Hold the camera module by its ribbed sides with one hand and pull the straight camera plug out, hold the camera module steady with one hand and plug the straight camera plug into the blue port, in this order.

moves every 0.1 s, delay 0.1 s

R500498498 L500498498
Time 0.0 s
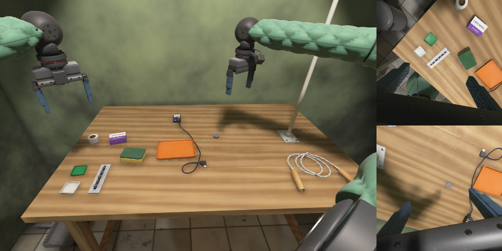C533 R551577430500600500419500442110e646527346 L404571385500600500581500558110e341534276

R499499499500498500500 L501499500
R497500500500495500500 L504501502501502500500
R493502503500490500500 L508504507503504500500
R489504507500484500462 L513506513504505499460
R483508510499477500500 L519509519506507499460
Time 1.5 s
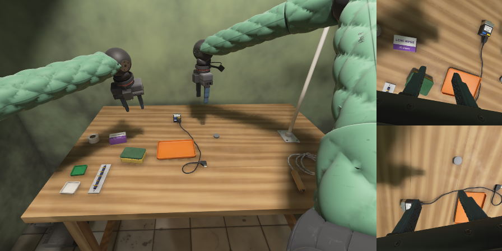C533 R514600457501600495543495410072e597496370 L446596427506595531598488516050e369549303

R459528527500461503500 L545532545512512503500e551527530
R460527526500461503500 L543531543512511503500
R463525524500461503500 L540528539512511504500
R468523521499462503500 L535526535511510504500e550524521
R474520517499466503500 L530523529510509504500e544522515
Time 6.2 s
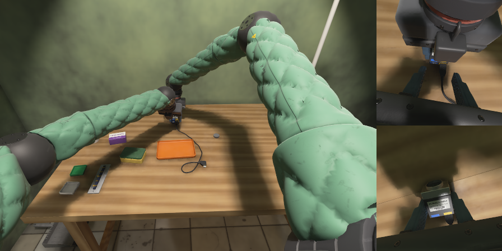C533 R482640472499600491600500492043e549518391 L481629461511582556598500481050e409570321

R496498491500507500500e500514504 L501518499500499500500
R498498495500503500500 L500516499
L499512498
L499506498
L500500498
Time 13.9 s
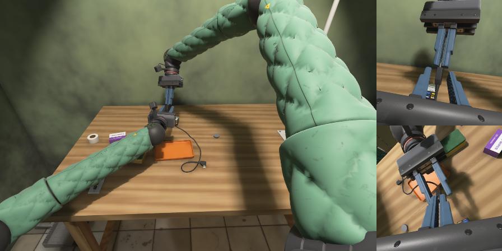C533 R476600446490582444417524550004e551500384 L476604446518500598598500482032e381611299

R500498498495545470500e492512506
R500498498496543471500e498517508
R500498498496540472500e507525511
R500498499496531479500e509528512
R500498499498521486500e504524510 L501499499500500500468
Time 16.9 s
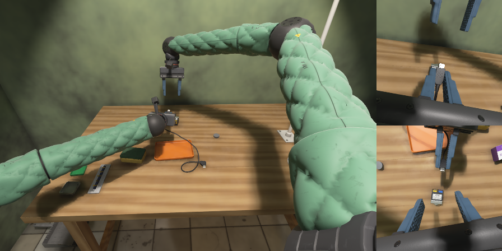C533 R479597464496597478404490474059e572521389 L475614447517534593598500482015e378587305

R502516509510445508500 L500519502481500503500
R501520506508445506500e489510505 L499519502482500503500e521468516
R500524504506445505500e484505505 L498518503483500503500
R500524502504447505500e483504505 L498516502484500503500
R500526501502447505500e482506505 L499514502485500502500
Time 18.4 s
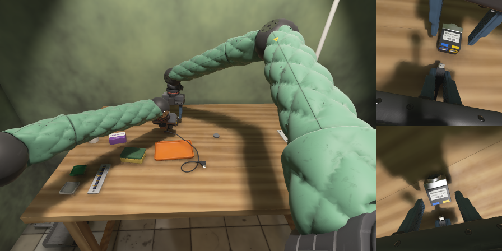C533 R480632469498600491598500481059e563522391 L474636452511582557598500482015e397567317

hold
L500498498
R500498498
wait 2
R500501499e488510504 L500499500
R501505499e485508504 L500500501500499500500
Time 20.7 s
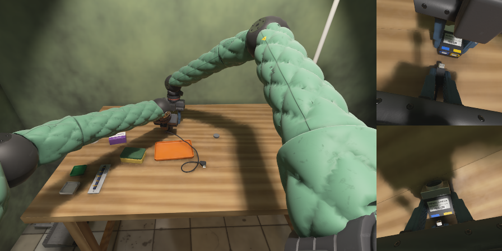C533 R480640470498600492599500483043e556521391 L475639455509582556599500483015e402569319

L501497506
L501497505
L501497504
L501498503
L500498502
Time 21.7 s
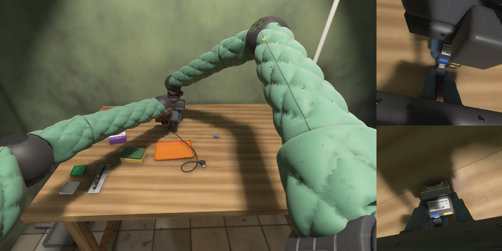C533 R481640470498600492598500482043e556521391 L476639461509582556599500483015e409571321

R498498491 L501498507
R498498490 L501498508
R499499490 L501498507
R499498491 L501498505
L500498504
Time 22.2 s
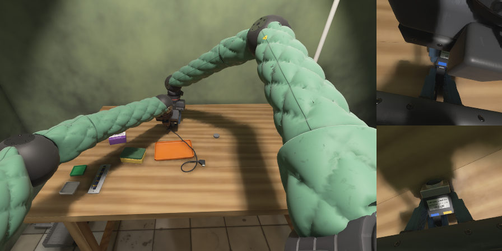C533 R480640469498600493598501482043e556520391 L476639463509583555599500483015e411571321

R498498494 L499498502
R499498495 L499498500
R500498497 L499498498
R500498499 L499498496
L499498496
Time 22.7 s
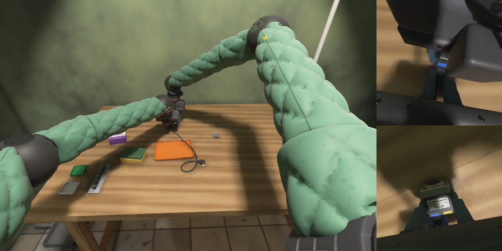C533 R480640469498600492599500483043e556520391 L476639463510582556599500483015e411572321

hold
hold
R501498500500500500526 L500498498500500500527
L500498500
hold
hold
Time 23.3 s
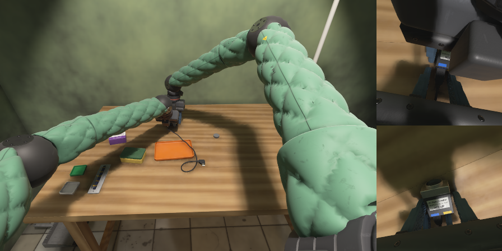C533 R480640469498600492599500483063e556521391 L476639463510582556599500483041e410572321

R500495498 L499494496
R500492498 L499490493
R500484499 L498484488e497495499
R500476500 L498477484e493490500
R500467500 L497469480e486487496
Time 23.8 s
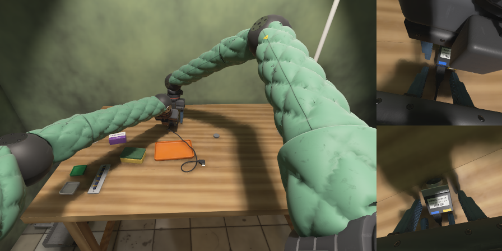C533 R481638469498600492599500483069e557519390 L476636460510582556599500483042e407569320

R500464499 L497468477e485487496
R500464500 L497469479
R500471500 L498475482
R500479501 L498482488
R500487500 L499489493
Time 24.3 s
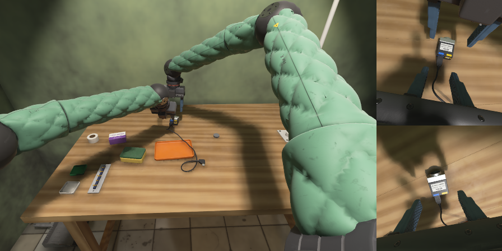C533 R481620470498600492599501483069e560512388 L474620451510582557599500483042e395558317

L499494496
hold
R500497498
hold
hold
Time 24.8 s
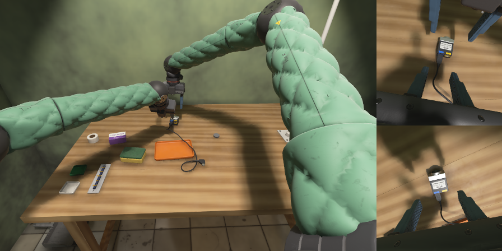C533 R481617471498600492599500483069e560511387 L474618449510582556599500483042e393556316

hold
hold
hold
hold
hold
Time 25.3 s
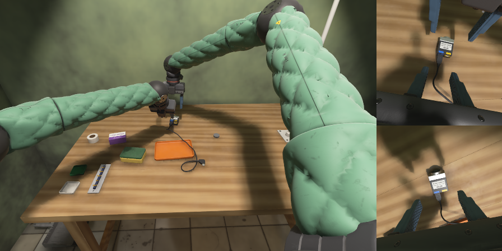C533 R481617471498600492599500483069e560511387 L474618449510582556599500483042e393556316

hold
hold
hold
hold
hold
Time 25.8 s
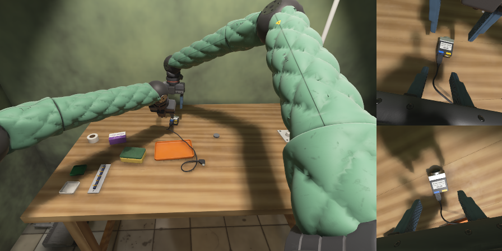C533 R481617471498600492599500483069e560511387 L474618449510582556599500483042e393556316

done
